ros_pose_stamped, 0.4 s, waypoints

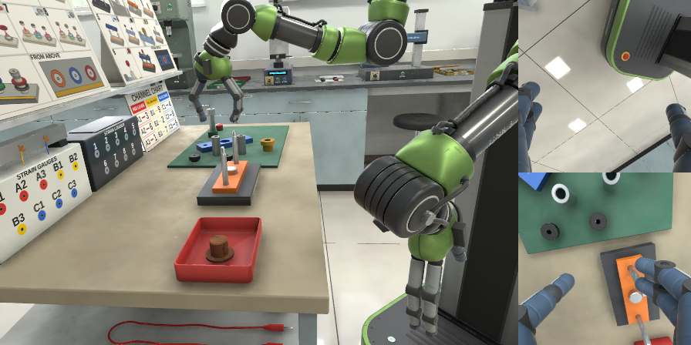R 501 -434 944, -1 1 -100, -69 73 2, 63, tips 0 -41 145, 12 40 147, -12 40 147. L 418 115 741, -30 7 -95, -94 -19 28, 126, tips 0 75 145, 12 -74 147, -12 -74 147. Base. Camera 884 341 1114, -50 -79 -36, -83 55 -5
right_pose: {position: {x: 0.5010, y: -0.4340, z: 0.9436}, orientation: {x: 0.369, y: -0.929, z: -0.008, w: 0.003}}
right_gripper: {position: 0.0632}
right_thumb: {thumb_x: 0.0000, thumb_y: -0.0406, thumb_z: 0.1452}
right_index: {index_x: 0.0115, index_y: 0.0397, index_z: 0.1467}
right_middle: {middle_x: -0.0115, middle_y: 0.0396, middle_z: 0.1465}
left_pose: {position: {x: 0.4180, y: 0.1153, z: 0.7406}, orientation: {x: 0.759, y: -0.632, z: -0.139, w: 0.069}}
left_gripper: {position: 0.1261}
left_thumb: {thumb_x: 0.0000, thumb_y: 0.0752, thumb_z: 0.1454}
left_index: {index_x: 0.0115, index_y: -0.0741, index_z: 0.1465}
left_middle: {middle_x: -0.0115, middle_y: -0.0741, middle_z: 0.1465}
base: {forward: 0.0000, left: 0.0000, turn_left: 0.000}

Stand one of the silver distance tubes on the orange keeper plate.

right_pose: {position: {x: 0.4664, y: -0.5348, z: 0.8906}, orientation: {x: 0.318, y: -0.948, z: 0.002, w: 0.002}}
right_gripper: {position: 0.0636}
right_thumb: {thumb_x: 0.0000, thumb_y: -0.0409, thumb_z: 0.1453}
right_index: {index_x: 0.0115, index_y: 0.0405, index_z: 0.1468}
right_middle: {middle_x: -0.0115, middle_y: 0.0404, middle_z: 0.1465}
base: {forward: 0.0002, left: -0.0001, turn_left: 0.000}
